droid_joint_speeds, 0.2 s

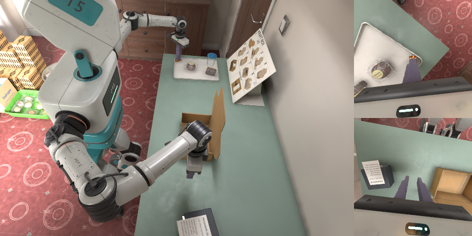R joints 118 44 -110 94 -71 89 -135, 482 -240 163, 0 0 -100, -3 100 0, 30. L joints 102 84 -109 68 -86 84 -151, 378 652 27, -1 0 -100, -71 70 0, 0. Torso joints 331. Base. Camera 418 -590 927, -1 62 -78, 100 8 5

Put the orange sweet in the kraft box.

[0.00, -0.01, 0.00, -0.01, 0.00, 0.00, 0.00, 0.77, -0.05, -0.05, -0.02, -0.02, 0.04, -0.06, 0.03, 1.00, 0.000, 0.000, 0.000, 0.00]
